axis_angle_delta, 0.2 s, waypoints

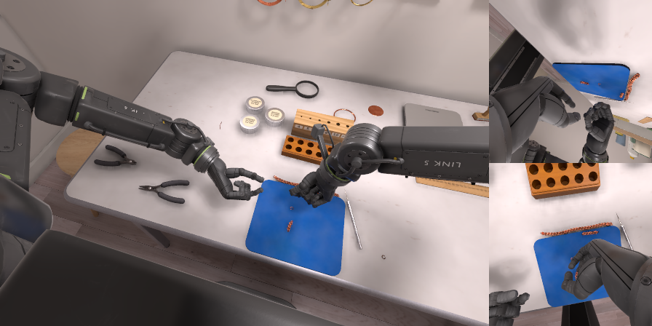R 381 -18 813, -45 68 -58, 39 -43 -81, 0, tips 14 30 91, 15 49 91, 5 36 60, -8 34 55, -18 34 48. L 372 60 841, 22 -98 1, 76 18 63, 4, tips 12 -27 104, 13 -50 105, 5 -36 62, -8 -34 56, -18 -33 50. Camera 121 20 1325, 52 15 -84, 28 -96 0

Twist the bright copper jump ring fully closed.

right position: -0.1 -0.6 -1.3; rotation: -0.32 -0.94 0.14 12.3; gripper: 0.0; thumb: 0.0 0.0 0.0; index: 0.0 0.0 0.0; middle: 0.0 0.0 0.1; ring: 0.0 0.0 0.0; little: 0.0 0.0 0.0
left position: 0.1 0.1 0.0; rotation: 0.66 -0.13 -0.74 1.0; gripper: 0.4; thumb: 0.0 0.0 0.0; index: 0.0 0.0 0.0; middle: 0.0 0.0 0.0; ring: 0.0 0.0 0.0; little: 0.0 0.0 0.0
